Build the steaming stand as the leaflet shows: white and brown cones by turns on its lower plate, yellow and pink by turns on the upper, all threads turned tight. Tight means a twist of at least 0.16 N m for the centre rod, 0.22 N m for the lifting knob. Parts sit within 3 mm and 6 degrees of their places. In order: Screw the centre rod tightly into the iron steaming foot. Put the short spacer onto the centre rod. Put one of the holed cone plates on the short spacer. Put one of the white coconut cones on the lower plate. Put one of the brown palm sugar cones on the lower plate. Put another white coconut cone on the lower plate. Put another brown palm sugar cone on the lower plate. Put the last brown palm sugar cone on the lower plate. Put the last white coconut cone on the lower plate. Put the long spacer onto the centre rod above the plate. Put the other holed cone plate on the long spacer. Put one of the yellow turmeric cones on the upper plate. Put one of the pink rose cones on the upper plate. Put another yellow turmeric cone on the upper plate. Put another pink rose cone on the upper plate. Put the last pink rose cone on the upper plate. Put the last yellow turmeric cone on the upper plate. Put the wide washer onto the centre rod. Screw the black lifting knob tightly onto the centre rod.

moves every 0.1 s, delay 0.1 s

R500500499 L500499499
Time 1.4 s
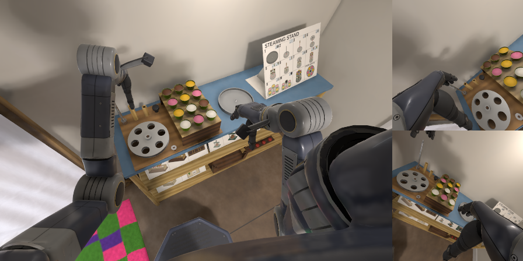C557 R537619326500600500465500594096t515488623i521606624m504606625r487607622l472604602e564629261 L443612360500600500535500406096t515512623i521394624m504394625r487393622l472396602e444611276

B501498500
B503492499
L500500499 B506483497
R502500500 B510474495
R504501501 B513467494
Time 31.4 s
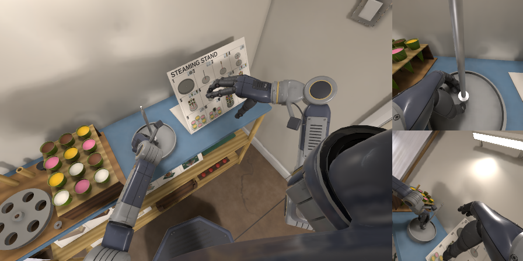C557 R522605341445582517422443525096t515488623i521606624m504606625r487607622l472604602e571627270 L451675349523587544591498458031t515476624i524430625m506430625r490460566l479460559e449631237

hold
hold
L519499509
L531499518
L505499519
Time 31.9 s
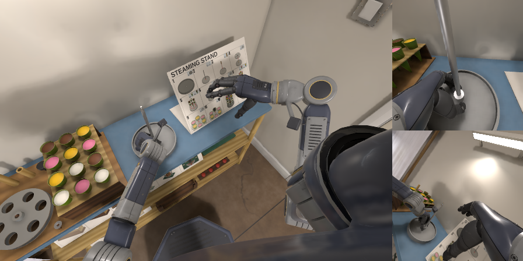C557 R522605341445582517422443525096t515488623i521606624m504606625r487607622l472604602e571627271 L456675352522587544591498458033t515476624i524430625m506426626r490460566l479460559e449630239

L476499514m500507499
L474499497
L489499482
L488500477m500499500
L485501478t492497499m500499500
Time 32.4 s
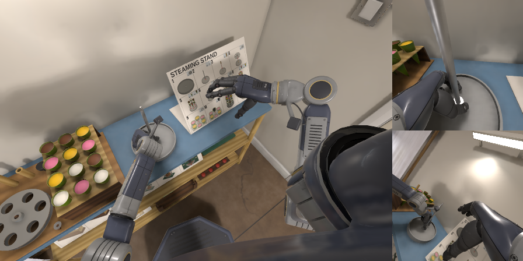C557 R522605341445582517422443525096t515488623i521606624m504606625r487607622l472604602e571627270 L450674352523587544590498457035t522480625i524430625m506431625r490460566l479460559e449630241

L502500475t492492498
L524499476t494490498
L525500496t500498500
L512500519
L516499528t502502501i501502500
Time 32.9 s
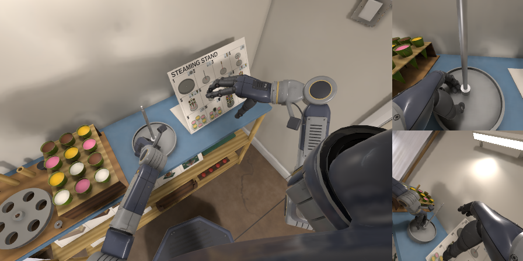C557 R522604341445582517422443525096t515488623i521606624m504606625r487607622l472604602e571627271 L454675345522587543591498459030t513475624i522428625m506430625r490460566l479460559e448631234

L522498529i501503500
L501499524i501507500
L477500517t501500500m501507500
L479499496i501500500
L498498480m500501500
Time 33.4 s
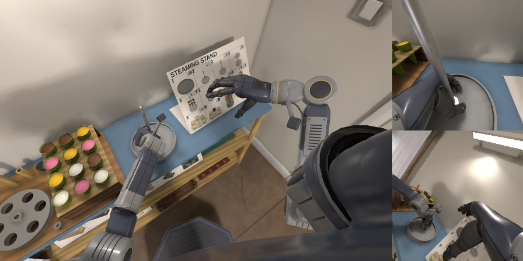C558 R522605341445582517422443525096t515488623i521606624m504606625r487607622l472604602e571626270 L451675355522587543591498458031t515477625i524431626m506430626r490460566l479460559e449629244

L504500481i500499500
L502500491
hold
hold
hold
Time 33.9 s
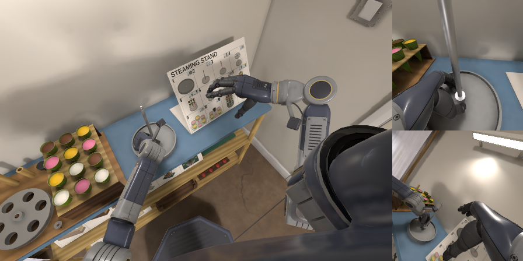C557 R522605341445582517422443525096t515488623i521606624m504606625r487607622l472604602e571627270 L453675350523587544591498458031t515476625i524430626m506430626r490460566l479460559e449630239

hold
L516499505
L525499513
L502499516
L474500513m500507499
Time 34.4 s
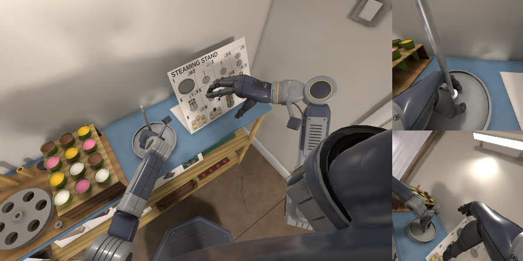C557 R522605341445582517422443525096t515488623i521606624m504606625r487607622l472604602e572627271 L458675354523587544590498457033t515476625i524430626m506426626r490460566l479460559e450629243

L474499498
L489499482m500500499
L488500478m500499500
L485501478t493497499
L502501474t491493499
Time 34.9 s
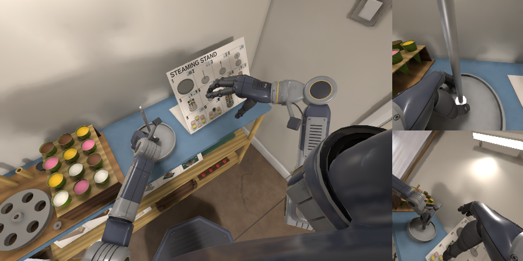C557 R522605341445582517422442525096t515488623i521606624m504606625r487607622l472604602e571627270 L448674350523587544590498457039t521484625i524430626m506430625r490460566l479460559e448630239

L523500475t492489498
L524500496t498497500
L512499519t501500500
L517499528i501503500
L522498529i501503500
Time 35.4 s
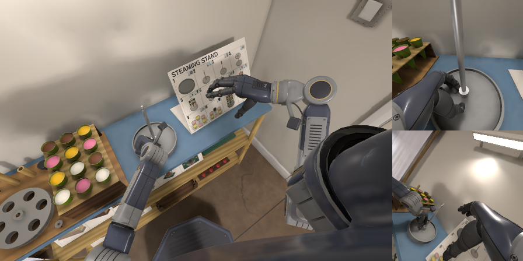C557 R522604341445582517422443525096t515488623i521606624m504606625r487607622l472604602e572627272 L455675349522587544591498459032t514475624i522426626m506430625r490460566l479460559e449631238

L501499524i501507499
L476500518i500503499m501508499
L474500498i501500500m501504499
L489499481i500499500
L488499477m500499500
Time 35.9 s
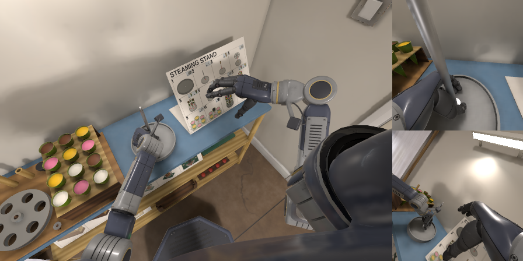C557 R522605341445582517422443525096t515488623i521606624m504606625r487607622l472604602e571626270 L450675354523587544590498457031t518477625i524431625m507431625r490460566l479460559e448629243

L484501478
L502500476t493493499
L524500476t495490498
L525500496t499497499
L513499519t501500500
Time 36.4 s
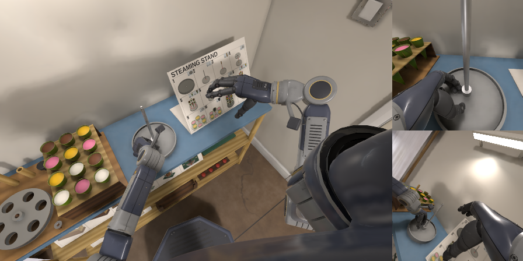C557 R522605341445582517422443525096t515488623i521606624m504606625r487607622l472604602e571627271 L454675344522587544591498458030t513475624i524428625m506430625r490460566l479460559e448631233

L517499529t502502501
L522498530i501503500
L500499524i501507499
L476500517m501508500
L474499497i501500500
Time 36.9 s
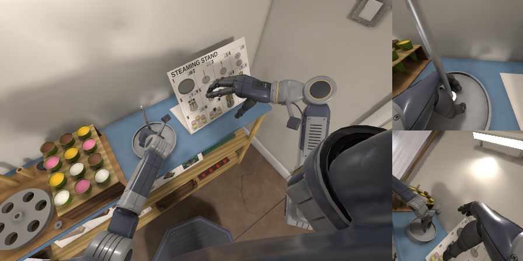C557 R522605341445582517422443525096t515488623i521606624m504606625r487607622l472604602e571626270 L454675355522587543591498458031t515476625i524431625m506429625r490460566l479460559e450629244

L488499481m500501500
L488500478m500500499
L485501479t493497499i499499500
L503500476t492492498m500499500
L524500477t494490498
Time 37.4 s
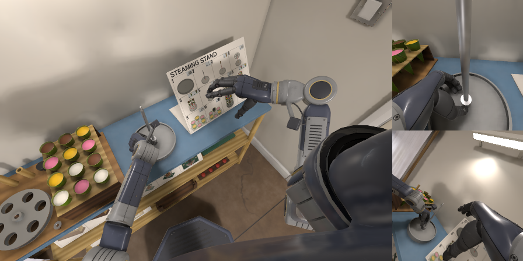C557 R522605341445582517422443525096t515488623i521606624m504606625r487607622l472604602e571627270 L447675348522587544591498458034t516480625i524430625m506431625r490460566l479460559e448631237

L520500498t499497500
L502499520t502501500
L497498522i501502500
L499499512t502501500
hold
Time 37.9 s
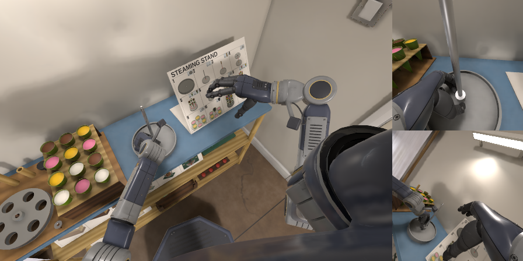C557 R522605341445582517422443525096t515488623i521606624m504606625r487607622l472604602e571626270 L453675350523587544591498458030t515476624i523430625m506430625r490460566l479460559e448630238

L499499499
hold
hold
hold
hold
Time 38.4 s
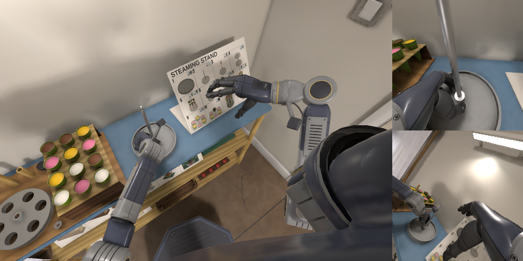C557 R522605341445582517422443525096t515488623i521606624m504606625r487607622l472604602e571627270 L453675351523587544591498458030t515476624i524431625m506430625r490460566l479460559e449630239

Lt500496500i500504500m500504500
hold
Li500504500m500505500
Lt500497500i500504500m500505500
Lt500502500i500504500m501500500
Lt500492498i499503499m500504498r500500499
Lt502481494i499507497m499509496r500500497l500500497
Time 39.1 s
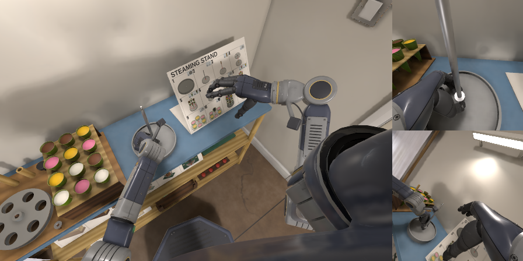C557 R522605341445582517422443525096t515488623i521606624m504606625r487607622l472604602e571627270 L453675351523587544591498458023t515473624i524436626m507434625r490460566l479460559e449630239

Lt502476492i498509496m499511495
Lt502478493i499510497r500500497
Lt502478492i498511497m500512495r500500497l501499498
L499499498500504500500t502475491i498512497m500513495l501499498
L499499499500512500500i498512496r500500497l500499498
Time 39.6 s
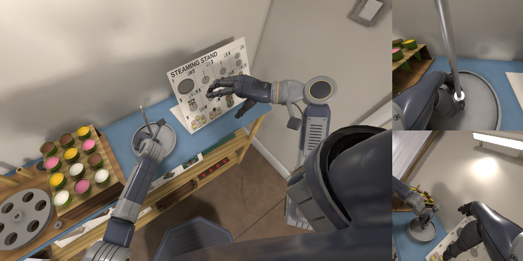C557 R522605341445582517422443525096t515488623i521606624m504606625r487607622l472604602e571627270 L453675351523587543590498457019t515470623i523436625m506435625r490460561l479460555e448630239

L498499499500517500500t502475491l500500498
L498499499500519500500r500499497l500500498
L499499500500520499500
L500499500501520499500t497474490m499511496l500499498
L500499500501520500500
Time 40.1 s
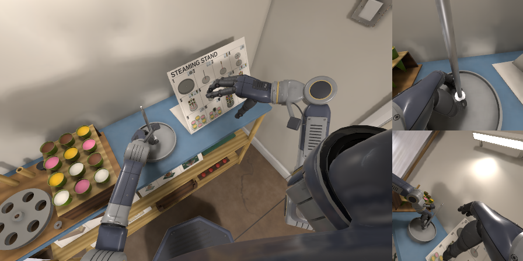C557 R522605341445582517422443525096t515488623i521606624m504606625r487607622l472604602e571627270 L452675351536587533572497430019t521471624i523437625m506437624r490459558l479459552e447631236

L500498500500520500500t495473490m500510497r499499499
L500498500500520499500
L500498500500521499500t492473489r500499499
L501498500501517499500
L503498500501509499500
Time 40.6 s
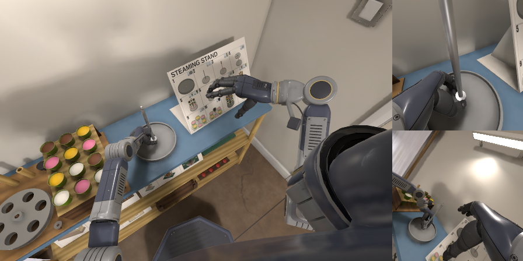C557 R522605341445582517422443525096t515488623i521606624m504606625r487607622l472604602e572627270 L452675351545587520543498410019t518471624i523436625m505438624r490458556l478458551e445630238

Lr500498499
Lt494474490i499513496
hold
Lt498479492i499510497m501509497
Lt496490498i499498502m500513491r499500501
Lt494513503i498480504m500521474r499501502l500500501
Lt496532501i496469501m501519461r500502506l501502502
L504500498t498538498i496466497m502517460r500502507l500501504
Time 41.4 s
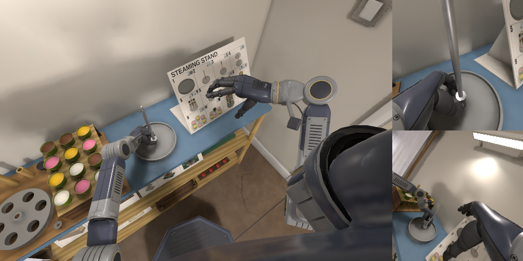C557 R522605341445582517422443525096t515488623i521606624m504606625r487607622l472604602e572627270 L452674351546587519540499408024t516474626i522429628m504440620r490457557l478458551e444630238

Lt501528496i494479495m501504473r500501504l501502506
Lm501500488r500500502l500501505
Lm500500495r500500502l500501504
Lm500500498l500500502
Lr500500502
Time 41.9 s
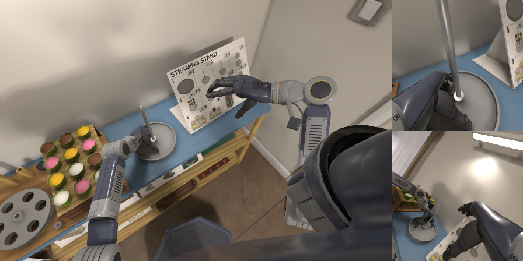C557 R522605341445582517422443525096t515488623i521606624m504606625r487607622l472604602e571627270 L452675351546587518539498408071t515512623i515395624m506457575r490459564l478461558e444630239

hold
Lr500501501
hold
hold
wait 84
L497481498t500493502i500513502
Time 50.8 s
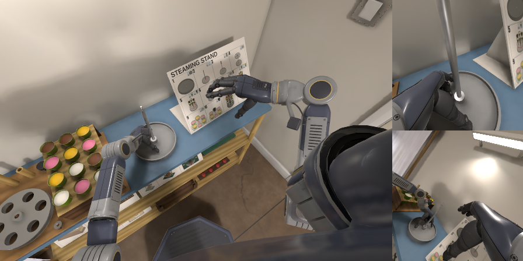C557 R522605341445582517422443525096t515488623i521606624m504606625r487607622l472604602e571627270 L452675351546587518539498408072t515512623i515395624m506456574r490460566l478461559e444630239

L494462497t500488502i500517502
L492453496500499500500t500489501i500515501
L489450494500498500500t500489500i500511500
L481452491500494500500t500491500i500510500
L474457488500490500500t500490500i500510500
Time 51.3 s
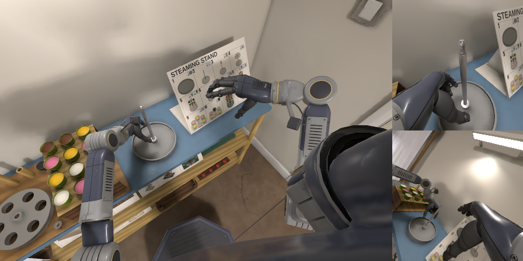C557 R522605341445582517422443525096t515488623i521606624m504606625r487607622l472604602e571627270 L448653349546587520542499409046t515497625i515416626m506456574r490460566l478461559e443630239

L468467485501486500500t500490500i500504500
L464477483501483500500t500491500i500503500
L463487482501482499500t500501500i500504500
L464494482502482500500t501498500i501508499m500500498r500500499l501500499
L464499483502482500500t500497500i500500499m500501500r500500501l501500500
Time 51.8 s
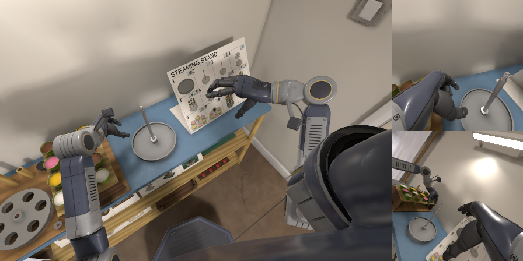C557 R522605341445582517422443525096t515488623i521606624m504606625r487607622l472604602e571627270 L429640341538586534566500425032t515487625i515425626m506456574r490460566l478461559e444631236

L465501484502482500500t500494499i500503499m500500499r500499500
L465502483502482500500t500497499i500496500m500500501r500500501
L466501483501482500500t500499500i500497501
L465501483501482500500
L465502484502482500500
